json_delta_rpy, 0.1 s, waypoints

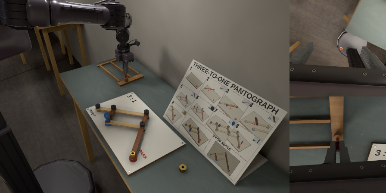R 560 -175 81, 0 0 -100, -21 -98 0, 7. L 430 293 354, 0 0 -100, 0 -100 0, 110. Base. Camera -227 -935 704, 63 50 -60, 61 -79 -1

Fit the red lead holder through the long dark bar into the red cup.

{"right": {"position": {"x": -11.4, "y": -10.3, "z": 28.2}, "rotation": {"roll": 0.1, "pitch": -0.1, "yaw": 0.3}, "grip": 0.00}, "left": {"position": {"x": -0.1, "y": 0.1, "z": 0.0}, "rotation": {"roll": 0.0, "pitch": -0.1, "yaw": 0.0}}, "base": {"forward": 0.4, "left": 0.8, "turn_left": 0.0}}
